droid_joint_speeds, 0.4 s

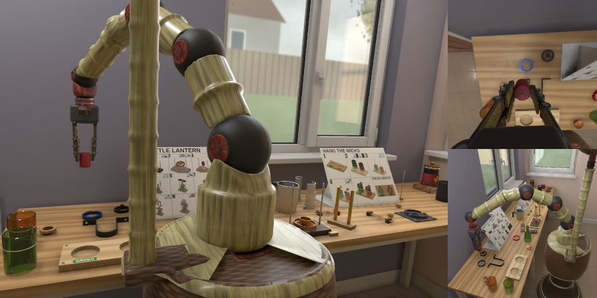R joints -28 35 17 63 0 63 25, 678 342 255, 1 1 -100, 5 -100 -1, 36. Torso joints 202. Base. Camera -538 235 486, 93 -32 -16, -32 -95 6

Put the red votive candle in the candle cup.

[0.30, -0.50, 0.21, 0.57, 0.00, -0.27, -0.30, 0.80, 0.000, 0.000, 0.000, 0.000]
